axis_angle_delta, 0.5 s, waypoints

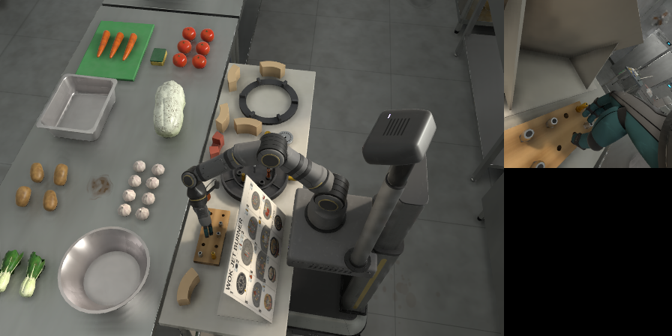R 474 105 104, 0 0 -100, -39 92 0, 31, tips 13 17 105, 18 62 105, 3 61 105. Base. Camera 181 781 1560, 10 -55 -83, -99 -16 -1

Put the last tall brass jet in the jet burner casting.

position: -3.1 7.7 -2.0; rotation: -0.01 -0.02 1.00 7.4; gripper: 3.1; thumb: 0.0 0.0 0.0; index: 0.0 0.0 0.0; middle: 0.0 0.0 0.0
base: 0.0 0.0 0.0
